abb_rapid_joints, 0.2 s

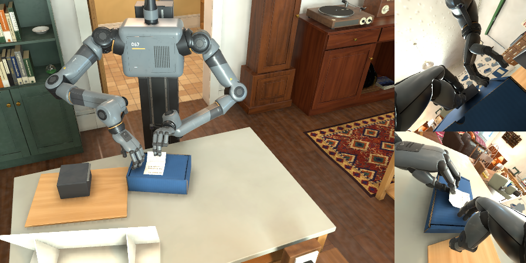R joints 44 47 -53 110 59 -66 7, 546 -53 897, -5 -11 -99, 55 83 -12, 56, tips 17 11 124, 27 83 124, 6 84 125, -16 83 121. L joints 13 42 -63 107 -73 -56 107, 520 50 906, 82 -8 -57, -55 12 -82, 0, tips 17 -41 123, 24 -54 125, 6 -53 124, -14 -42 57. Torso joints 664. Base. Camera 1665 204 1829, -81 0 -58, 0 100 1
T_ROB_R: MoveAbsJ [44.1,46.7,-52.6,110.2,59.1,-65.5,6.6], vmax, fine, tool0;
T_ROB_R: g_MoveTo 56.4;
T_ROB_R: Set_thumb [16.9,10.6,123.6];
T_ROB_R: Set_index [26.8,82.8,124.2];
T_ROB_R: Set_middle [5.6,84.2,124.8];
T_ROB_R: Set_ring [-15.8,83.0,121.1];
T_ROB_L: MoveAbsJ [12.7,42.2,-62.6,107.1,-72.8,-56.2,106.6], vmax, fine, tool0;
T_ROB_L: g_MoveTo 0.0;
T_ROB_L: Set_thumb [16.8,-40.6,122.5];
T_ROB_L: Set_index [24.1,-53.7,124.6];
T_ROB_L: Set_middle [5.6,-52.6,123.7];
T_ROB_L: Set_ring [-13.5,-42.3,56.8];
Set_torso [664.2];
Set_base [0.0,0.0,0.0];

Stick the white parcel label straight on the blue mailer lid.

T_ROB_R: MoveAbsJ [45.1,46.1,-52.6,110.1,59.6,-66.8,7.2], vmax, fine, tool0;
T_ROB_R: g_MoveTo 57.7;
T_ROB_R: Set_thumb [17.0,10.7,123.6];
T_ROB_R: Set_index [26.8,82.9,124.2];
T_ROB_R: Set_middle [5.6,86.1,125.5];
T_ROB_R: Set_ring [-15.4,83.2,121.2];
T_ROB_L: Set_thumb [18.9,-47.9,120.4];
T_ROB_L: Set_index [24.0,-49.0,123.0];
T_ROB_L: Set_middle [5.6,-49.4,122.0];
T_ROB_L: Set_ring [-13.5,-42.4,56.7];
